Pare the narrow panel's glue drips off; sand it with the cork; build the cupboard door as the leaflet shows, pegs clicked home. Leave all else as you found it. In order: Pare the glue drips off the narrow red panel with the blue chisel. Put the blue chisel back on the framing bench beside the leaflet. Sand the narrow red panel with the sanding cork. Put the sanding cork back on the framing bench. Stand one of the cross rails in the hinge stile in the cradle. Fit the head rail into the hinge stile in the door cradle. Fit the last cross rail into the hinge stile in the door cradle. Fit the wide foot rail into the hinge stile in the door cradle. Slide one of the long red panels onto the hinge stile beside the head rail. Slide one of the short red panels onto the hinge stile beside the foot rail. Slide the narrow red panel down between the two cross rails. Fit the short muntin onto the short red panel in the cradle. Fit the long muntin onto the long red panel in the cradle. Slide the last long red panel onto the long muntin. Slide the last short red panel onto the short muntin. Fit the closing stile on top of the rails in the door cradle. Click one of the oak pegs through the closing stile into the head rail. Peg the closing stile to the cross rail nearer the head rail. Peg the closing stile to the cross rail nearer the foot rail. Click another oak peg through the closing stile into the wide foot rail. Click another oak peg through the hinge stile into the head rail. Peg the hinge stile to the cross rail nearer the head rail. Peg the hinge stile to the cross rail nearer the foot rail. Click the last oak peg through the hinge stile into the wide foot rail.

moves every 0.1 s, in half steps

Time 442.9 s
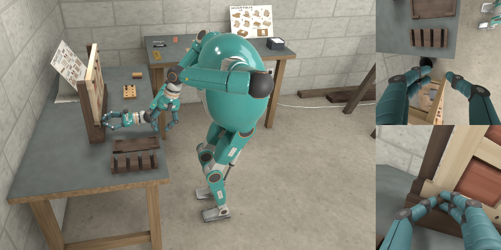C535 R397714563402506483482458589003t500490644i512512646m488507646e481697642 L476670492472596494595528516028t500523646i512478647m488478647e563611471

R494500500t500499500i500501500m500501500
Rt500498500i500502500m500502500
R497500500t500497500i500503500m500504500
R504500501t500496500i500504500m500506500
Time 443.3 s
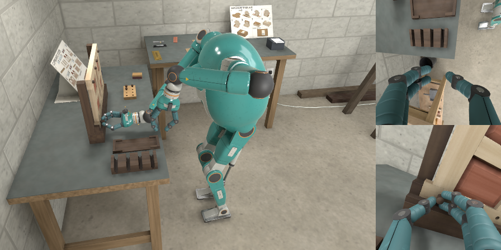C535 R396714563402506483482458589007t500487645i512514646m488509646e481697642 L476670492472596494595528516028t500523646i512478647m488478647e563611471

R513500501t500493500i500506500m500511500
R521500504i500503500
R526498505t500497501m500505501
R517496514
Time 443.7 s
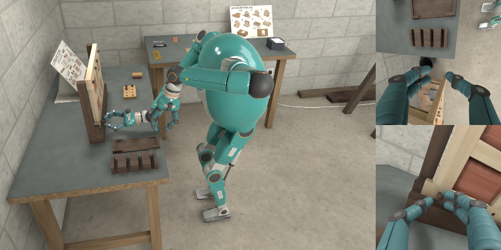C535 R400714564402506483482458589021t500481645i512519646m488518646e482699644 L476670492472596494595528516028t500523646i512478647m488478647e563611471

R505492521
R498490523
R495490520e490498521
R490494513
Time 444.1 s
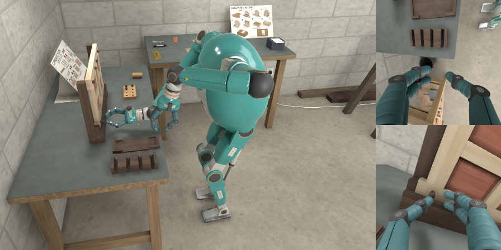C535 R400712569402506483482458589021t500481646i512519646m488518647e482700650 L476670492472596494595528516028t500523646i512478647m488478647e563611471

R486498500
R483502497
R480498497t500499500
R477498498
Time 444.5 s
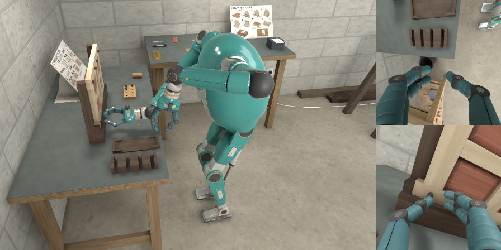C535 R398712568402506482481458589020t500482645i512519646m488518647e480699649 L476670492472596494595528516028t500523646i512478647m488478647e563611471

R477498498
R475498498t500497501
R473498499t500496502
R477498500t500495503
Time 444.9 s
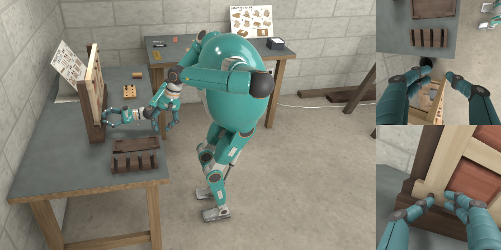C535 R396712567402506481481458589018t500484643i512519646m488518647e480698648 L476670492472596494594529516028t500523646i512478647m488478647e563611471

hold
Rt500493504
Rt500492504
R483496503
R499496504t500491504
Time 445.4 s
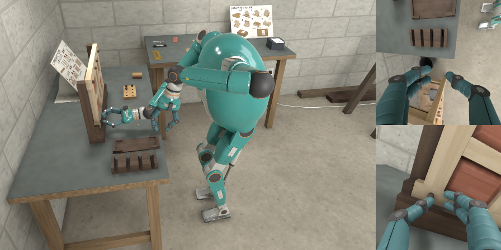C535 R396712568402506481481458588019t500482645i512519646m488518647e480698648 L476670492472596494594529516028t500523646i512478647m488478647e563611471

R516498510500504500500t500491504
R533502526504502493500e509516534
R542502552508502486500t500501499e509520562
R525502580512500476500t500505498e504514582
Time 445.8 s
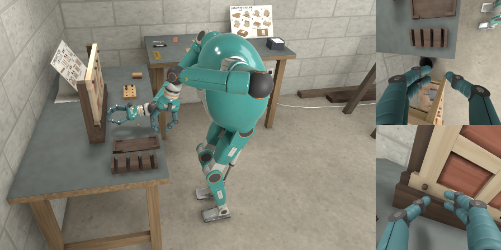C535 R403712576403515483478456587025t500476647i512519646m488518647e481701656 L476670492472596494595528516028t500523646i512478647m488478647e563611471

R506504597516500466500t500505498e496502591
R497504606518500462500e487490594
R496504605518498462500e483480589
R496502608516496460500e483470589
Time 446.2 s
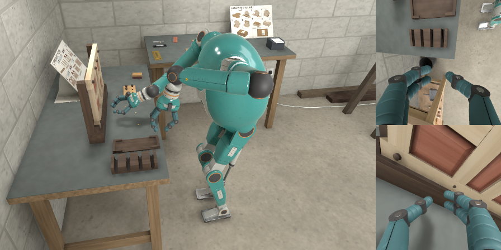C535 R403713599411543484463453580021t500480646i512519646m488518647e479700676 L476670492472596494595528516028t500523646i512478647m488478647e563612471

R496500608516496460500e483460584
R496502608515496459500e484454579
R496504605515496459500e486452572
R496502605515496459500e488448569
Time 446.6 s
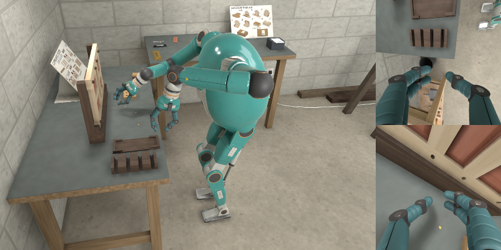C535 R402714623429569488446458573021t500480646i512519646m488518647e476690694 L476671492472596494595528516028t500523646i512478647m488478647e563611471

R496502605515494459500e491446564
R496502605512494459500e494446558
R496502605512494459500e494446550
R496502605512492459500
